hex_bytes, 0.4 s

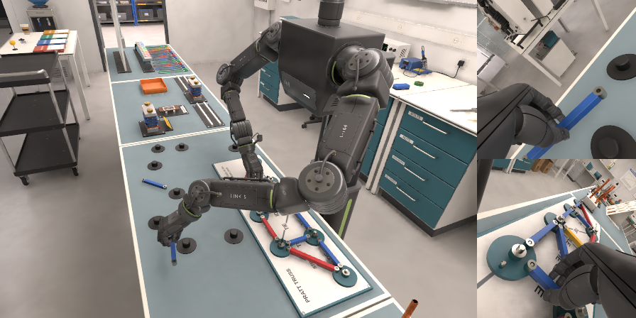R 83 705 910, -1 100 -3, 46 -2 -89, 14, tips 13 30 105, 18 57 106, 3 55 106, -9 34 56, -18 33 50. L -167 670 585, 0 100 0, 98 1 18, 7, tips 13 -32 105, 19 -52 107, 3 -51 106, -8 -34 56, -18 -33 50. Base. Camera 737, 2 55 83, 100 -3 0

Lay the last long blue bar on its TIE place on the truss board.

5CE6EE6968087FB9629FC8007AB7FA80A80F7FA8188237FA8008008008008008008C3C758017F77F39E8FFF800800800800800800800800800800800800800800800800800800
